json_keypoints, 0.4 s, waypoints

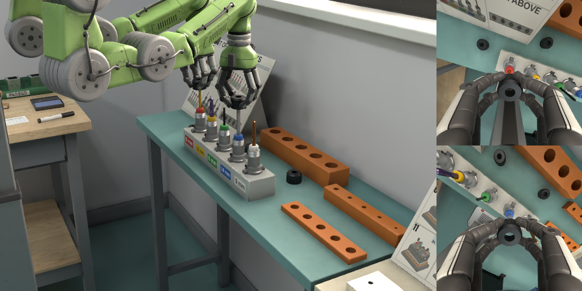R 506 -46 228, 0 0 -100, 62 -78 0, 17, tips 19 -15 146, 18 18 146, -18 18 145, -18 -18 146. L 508 202 213, 0 0 -100, 30 -95 0, 12, tips 20 13 144, 18 -14 145, -18 -18 145, -18 19 146. Base. Camera -125 -1180 655, 41 82 -39, 89 -45 -1
{"right": {"points": [506.0, -45.7, 348.3, 494.2, -31.2, 228.3, 517.2, -60.2, 228.2], "thumb": [19.0, -15.4, 145.6], "index": [18.4, 17.5, 145.8], "middle": [-18.4, 17.7, 145.5], "ring": [-18.4, -17.7, 145.7]}, "left": {"points": [507.3, 201.6, 333.1, 512.5, 186.4, 213.1, 503.0, 216.6, 213.1], "thumb": [20.2, 13.5, 144.5], "index": [18.4, -14.1, 145.2], "middle": [-18.4, -17.9, 145.1], "ring": [-18.4, 19.0, 145.6]}, "base": [0.0, 0.0, 0.000]}

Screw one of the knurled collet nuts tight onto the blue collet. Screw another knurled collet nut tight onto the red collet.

{"right": {"points": [505.6, -44.7, 313.6, 498.6, -35.8, 193.6, 512.5, -53.2, 193.6], "thumb": [18.1, 6.4, 134.7], "index": [19.4, -15.5, 127.8], "middle": [-17.4, -14.3, 129.4], "ring": [-17.4, 15.3, 128.7]}, "left": {"points": [507.2, 201.7, 293.3, 510.9, 192.2, 173.3, 504.9, 211.3, 173.3], "thumb": [18.5, -6.2, 134.2], "index": [18.4, 16.5, 128.4], "middle": [-18.4, 13.6, 128.4], "ring": [-18.4, -14.3, 128.3]}, "base": [0.1, 0.0, 0.000]}
